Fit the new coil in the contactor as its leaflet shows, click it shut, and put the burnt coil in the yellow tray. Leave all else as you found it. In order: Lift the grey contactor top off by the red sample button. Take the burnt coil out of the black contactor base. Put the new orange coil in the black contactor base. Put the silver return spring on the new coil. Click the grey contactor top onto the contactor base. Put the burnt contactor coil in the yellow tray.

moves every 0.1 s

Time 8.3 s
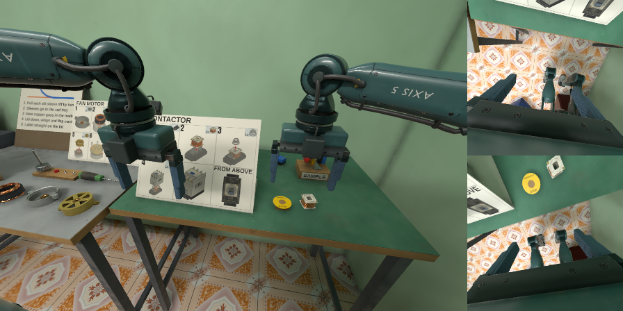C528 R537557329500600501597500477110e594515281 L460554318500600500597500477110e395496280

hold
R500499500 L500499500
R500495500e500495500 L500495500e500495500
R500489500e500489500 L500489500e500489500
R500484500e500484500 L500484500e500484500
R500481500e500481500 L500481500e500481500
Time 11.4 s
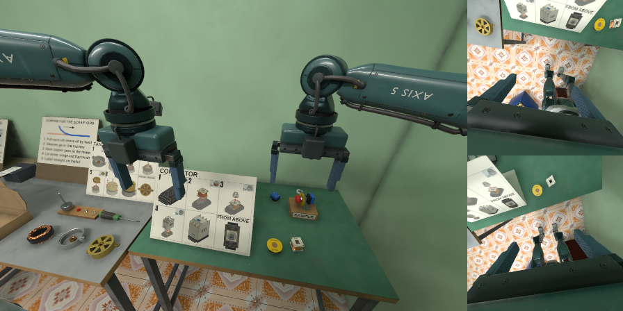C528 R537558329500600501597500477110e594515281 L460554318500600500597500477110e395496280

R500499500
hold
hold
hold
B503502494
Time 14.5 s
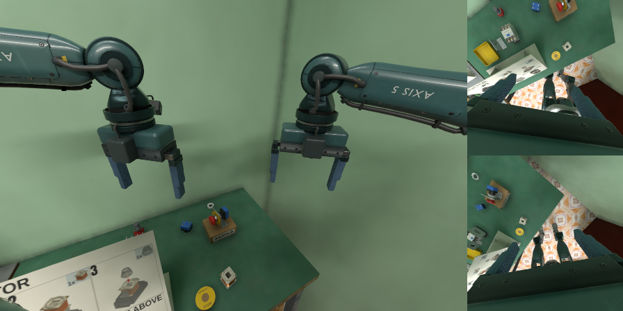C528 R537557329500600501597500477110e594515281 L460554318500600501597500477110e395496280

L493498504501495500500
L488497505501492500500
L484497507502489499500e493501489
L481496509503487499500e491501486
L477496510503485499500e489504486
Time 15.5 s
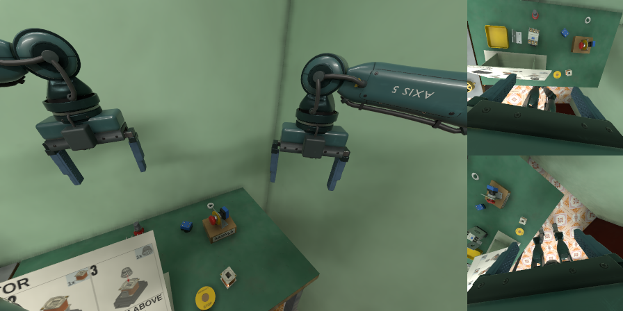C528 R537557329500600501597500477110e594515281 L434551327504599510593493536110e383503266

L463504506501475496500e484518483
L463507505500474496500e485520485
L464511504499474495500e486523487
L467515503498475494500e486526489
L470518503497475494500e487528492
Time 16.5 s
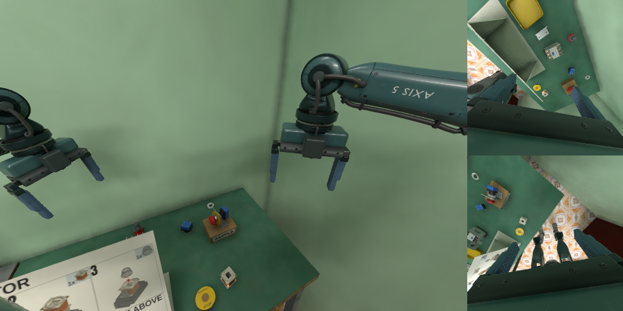C528 R537557329500600501597500477110e594515281 L405570331515599507527489596110e370531258

L498526508493483498500e499524514
L502524509494484499500e500522516
L504522510494486501500e503518519
L506519511494487503500e504515520
L507518510494488504500e506512520
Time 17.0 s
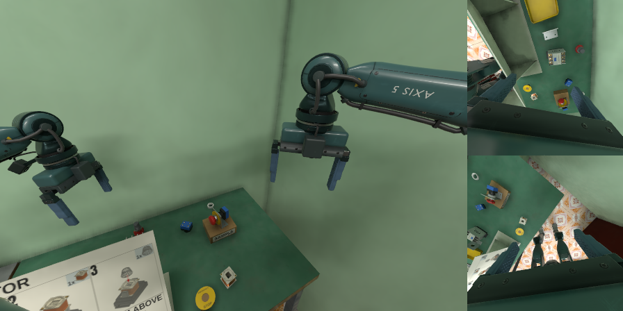C528 R537557329500600501597500477110e594515281 L406581336514599500502500600110e371542268

L507514511496489505500e506509520
Re501498499 L507511511497490506500e507504519
Re499499499 L506508511497490506500e507501519
L505505512498491507500e508500520
Re500501500 L504503511499491508500e508497518
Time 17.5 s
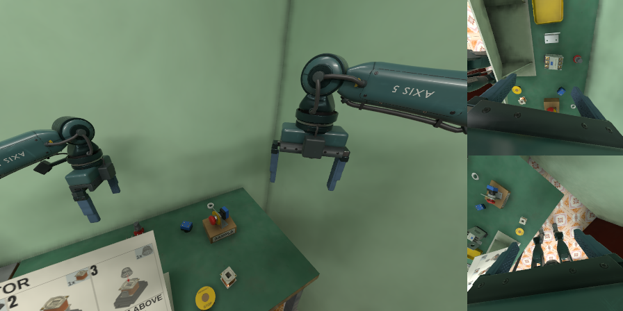C528 R537557329500600501597500477110e594514281 L410587342503600495480506598110e375545278

L503502510499492508500e508496515
Re500500500 L501499509500493507500e507494513
L501499508501495507500e506494510
L500498507501495506500e505495508
L500498505500496505500e504496506
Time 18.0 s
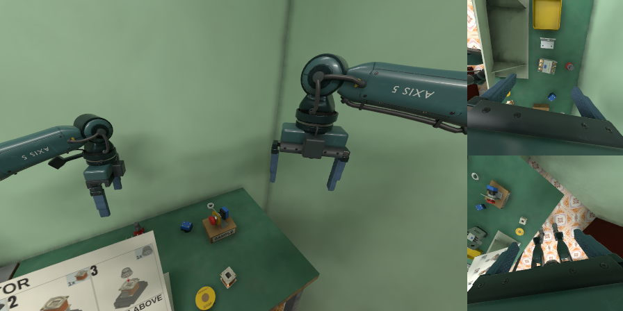C528 R537557329500600501597500477110e594514281 L410587347491599495468502595110e378542285

L499498504501497504500e503497505
L499498503501497503500e503496504
L499499502
L500499501500499501500
hold
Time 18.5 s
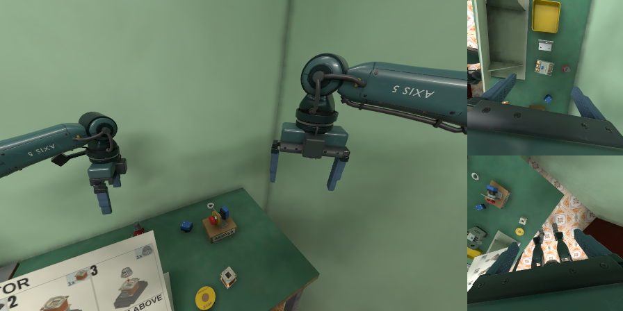C528 R537557329500600501597500477110e594514281 L410586348487599495465500594110e379540287

hold
L499512500500501500492
L499525500500501501500
L498538500499500503500
L498546500498500504500
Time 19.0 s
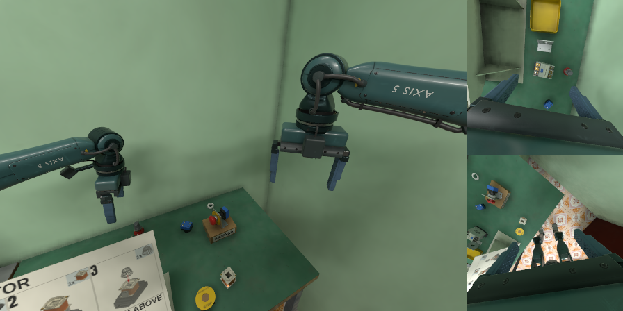C528 R537557329500600501597500477110e594514281 L410599348484598494465500594102e379542287

L499550500498500505500
L501550501499500506500
L505550503499500506500
L509548505498500505500e517509522
L509543504498500504500e517510520
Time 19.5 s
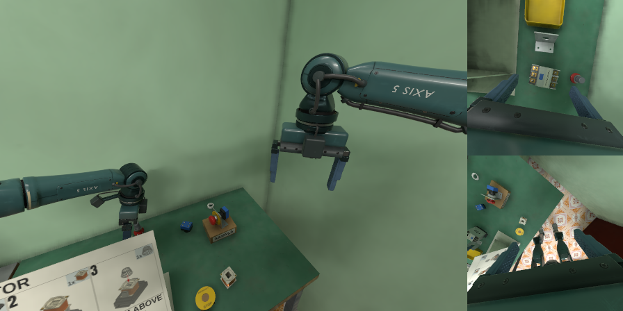C528 R537557329500600501597500477110e594514281 L412626350474596490465501594102e385548295

L506534503
L501523500500500501500
L499512500
L499505500
L499502500
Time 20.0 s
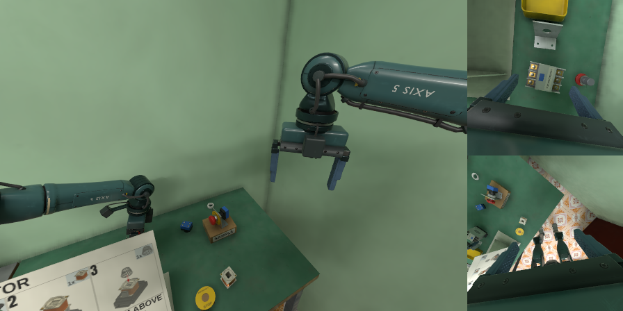C528 R537557329500600501597500477110e594514281 L412635350472595489465500594102e389552299

hold
hold
hold
L497510499
L494520498
L492527497
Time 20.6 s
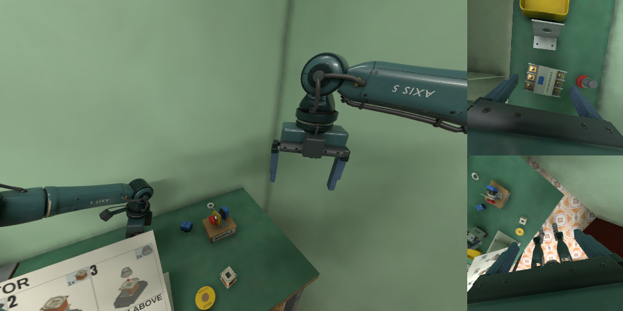C528 R537557329500600501597500477110e594514281 L411639350472595489465500594102e389553299

L491529497
L492526497
L494519497
L497510498
hold
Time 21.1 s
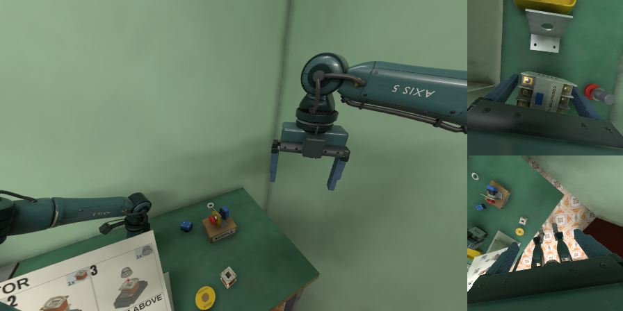C528 R537557329500600501597500477110e594514281 L407651348472595489465500594102e391558300

hold
L500500500500500500460
L500500500500500500460
L500500500500500500460
L500500500500500500460
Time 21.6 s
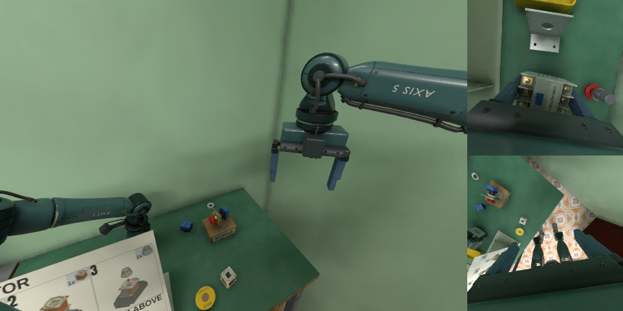C528 R537557329500600501597500477110e594514281 L407651348472595489465500594080e391558300

L500500500500500500460
L500500500500500500490
L500500500500500500490
L500500500500500500490
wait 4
R500508501501499501478 L500496500
R500518502502497502500 L502490501
R500528503504494503500 L510478505501497500500
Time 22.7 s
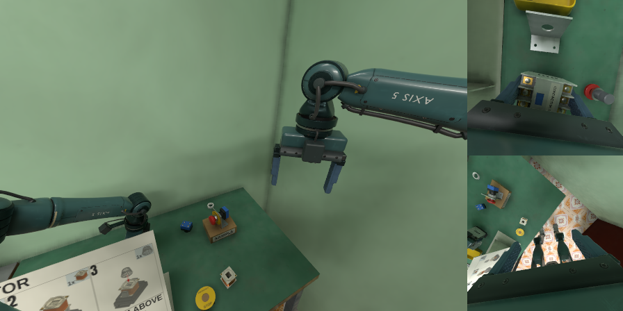C528 R537561329499600502598502479098e595516281 L408649348472595489465500594080e390557299

R500534504506492504500 L519468508502493499500
R499539504507490505500 L531465511502489499500
R499540505509489506500 L540468515503485498500
R499541506511487506500 L546471517503482498500e521493520
R499541506512486506500 L547474516503480498500e523493520
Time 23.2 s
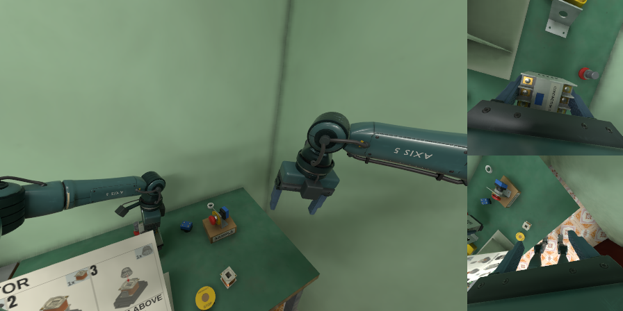C528 R536582333488598516599512499088e604529279 L425633355477597488444498583080e396553305

R498541505512486506500 L548476514503478497500e524495519
R498540505513486506500 L549478512503477497500
R499540505514486505500 L551479510503476497500
R499540505515486504500 L552479507502475497500
R499539505515486504500 L552481504501474498500
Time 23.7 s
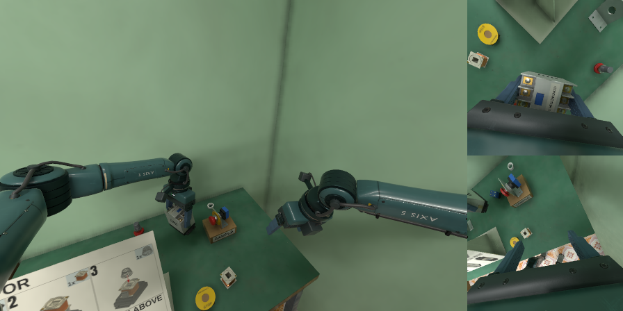C528 R535605336473590534594518529088e612544274 L452622361489598484414498551080e409552315

R498539505516487504500 L553484501501473498500
R499539505516488503500 L554490498500473498500
R499539505515489502500 L554496496499473498500
R499539505514490501500 L554504494499473498500
R499539505514491501500 L553511492499473498500
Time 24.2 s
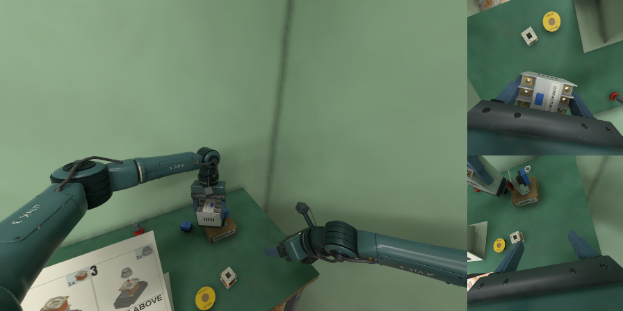C528 R534626339459577550584510554088e614560269 L481619360501598481400502502080e425554321

R499537506512492501500 L551517490498474499500
R498534506510494501500 L549521489497476499500e532512504
R497526506507496500500 L548524489497477499500e533514502
R497517505504498500500 L546525490497478499500e532516499
R498509504 L546526489497480499500e535517497
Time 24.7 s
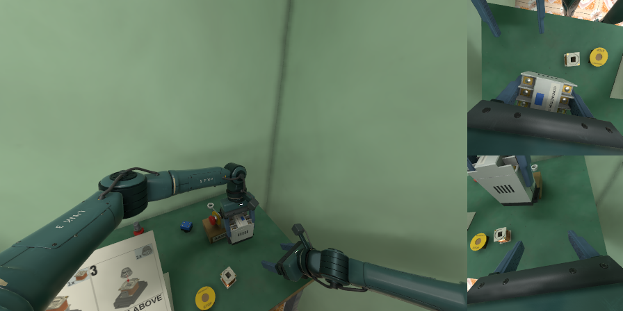C528 R533642342453568556577501564088e611573267 L508631355512597478409502458080e443561322

R499505502501500500500 L544528489497482499500
R500502501501500500500 L536528491497485499500
R500501500 L527526494498489499500
L516519497499493500500
L507511499
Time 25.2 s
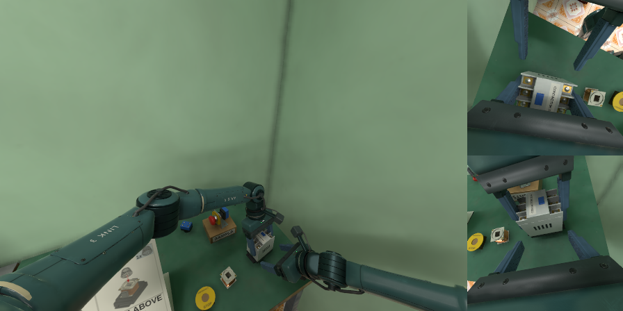C528 R533644343452567557577500564088e611574267 L526645350519595477423500436080e459570318

L501505500500499500500
hold
hold
hold
hold
hold
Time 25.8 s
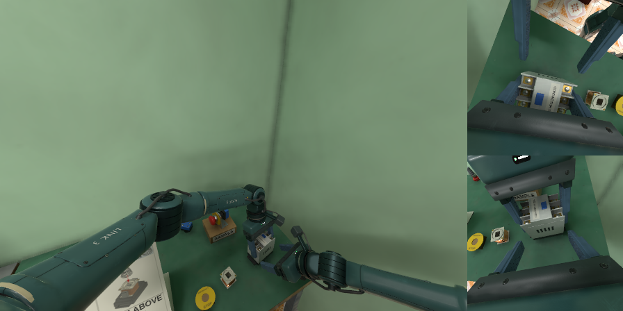C528 R533644343452567557577500564088e611574267 L526647350519595477423500436080e460571318

R496507506 L500503500
R492514513 L500507500
R487521518 L500508500
R486524520 L500505500
R488523516 L500504500
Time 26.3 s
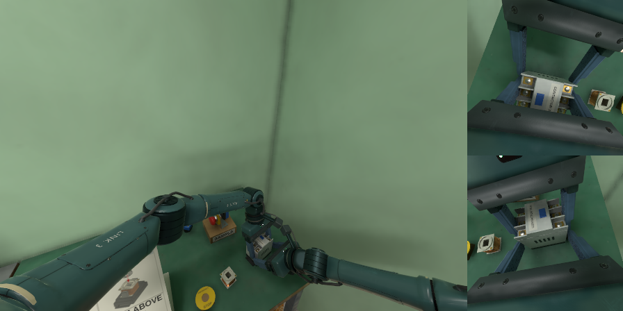C528 R527651351452566558577499564087e602578273 L525651353518596479425500434080e462573317

R493523509 L505502494
R497526506498501499500 L508501491
R498528505
R498531504
R500502502499500500500 L500501502499500500500
